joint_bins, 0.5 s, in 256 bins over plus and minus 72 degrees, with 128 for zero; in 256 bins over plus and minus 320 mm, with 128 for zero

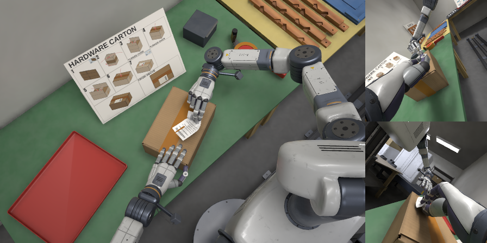R joints 59 40 -86 67 -22 84 66, 458 -118 941, -31 64 -70, -31 63 71, 0, tips 15 46 123, 24 54 126, 6 54 123, -10 43 56, -22 42 51. L joints 40 65 -80 128 56 -17 -5, 365 92 922, 14 -34 -93, -36 86 -36, 34, tips 55 -92 66, 26 -137 105, 5 -145 109, -17 -133 108, -41 -114 95. Torso joints 781. Base. Camera 148 233 2030, 28 -25 -93, -67 -74 0

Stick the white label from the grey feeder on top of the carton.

128 128 128 129 128 128 128 0 127 131 126 128 128 128 128 127 128 128 128 128 128 128 128 121 104 134 113 112 120 137 90 128 128 128 128 128 128 128 128 128 128 128 128 128 128 128 128 128 128 128
